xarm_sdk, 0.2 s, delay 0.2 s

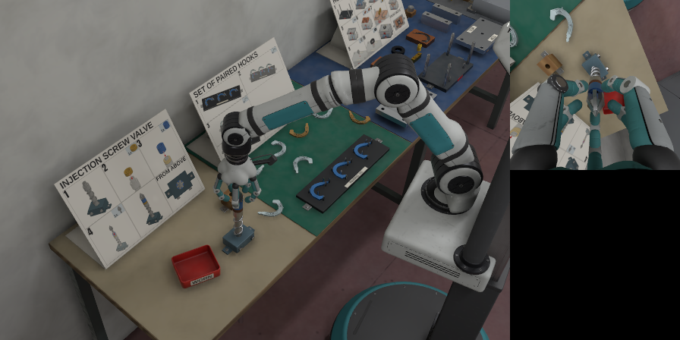R 577 275 208, 0 0 -100, 19 98 0, 45, tips 0 -30 146, 28 -9 146, 17 25 146, -18 25 146, -29 -10 146. Base. Camera -34 1264 1512, 34 -61 -72, -87 -49 0
arm.set_servo_cartesian([576.6, 274.9, 207.9, 180.0, 0.1, 169.1])
arm.set_gripper_position(243)
arm.move_thumb(0.0, -30.5, 146.3)
arm.move_index(28.4, -9.4, 146.4)
arm.move_middle(17.5, 24.8, 146.4)
arm.move_ring(-18.1, 25.0, 146.1)
arm.move_little(-28.9, -9.6, 146.2)
base.move(0.0, 0.0, 0.0)

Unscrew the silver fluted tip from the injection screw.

arm.set_servo_cartesian([576.3, 275.0, 207.8, 180.2, 0.1, 121.7])
arm.set_gripper_position(240)
arm.move_thumb(0.0, -30.6, 146.3)
arm.move_index(28.4, -9.5, 145.8)
arm.move_middle(17.4, 24.7, 146.5)
arm.move_ring(-18.6, 25.6, 146.0)
arm.move_little(-29.7, -10.0, 145.9)
base.move(0.0, 0.1, 0.0)
